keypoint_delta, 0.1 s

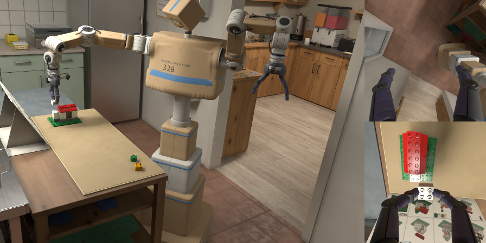R -628 679 1772, -1 100 0, 60 1 -80, 24, tips 0 -20 145, 0 22 145. L 433 448 1469, 0 100 0, -94 0 34, 126, tips 0 75 146, 0 -74 147. Base. Camera 831, 3 38 92, 100 -9 0

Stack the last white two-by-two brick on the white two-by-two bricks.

R496502503510501488492500511t500529485i500457475 L495498504501500500501499500 B492487484
